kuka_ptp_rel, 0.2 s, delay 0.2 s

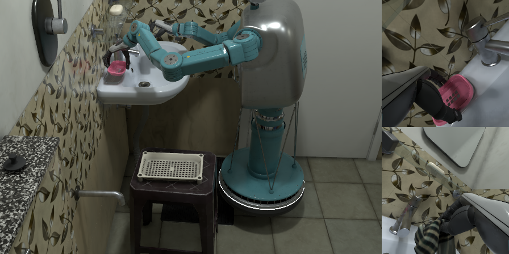R joints 51 10 -46 110 -27 -68 65, 648 -35 945, 74 19 -65, 67 -17 72, 0, tips 12 37 125, 22 48 125, 3 50 127. L joints 89 32 -65 82 41 -81 53, 697 218 897, 6 4 -100, -98 -18 -6, 74, tips 16 -3 125, 21 -92 126, 4 -92 125. Torso joints 185. Base. Camera -178 1879 1849, 24 -78 -58, -95 -30 1

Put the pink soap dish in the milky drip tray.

R: GRIP(0.3)
L: PTP_REL {A1 -1.05, A2 -0.35, A3 -0.21, A4 -1.18, A5 -0.76, A6 1.55, A7 -0.04}
L: GRIP(59.4)
